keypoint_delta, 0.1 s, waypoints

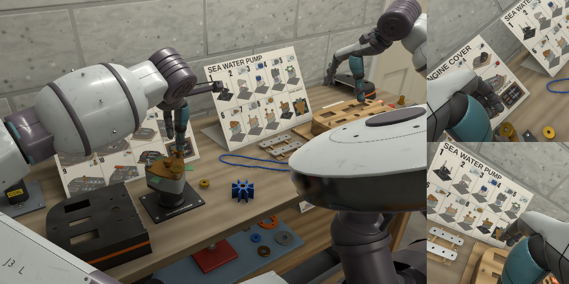R 395 400 985, 0 100 0, -39 0 92, 119, tips 21 -14 152, 30 130 154, 6 130 155. L -102 449 779, -1 100 4, 27 4 -96, 44, tips 21 -26 153, 34 -90 155, 9 -90 155. Camera 632, -1 51 86, 100 2 0

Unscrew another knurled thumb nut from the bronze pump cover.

R500500500t500500500 L500515499502500498498500506t500500500
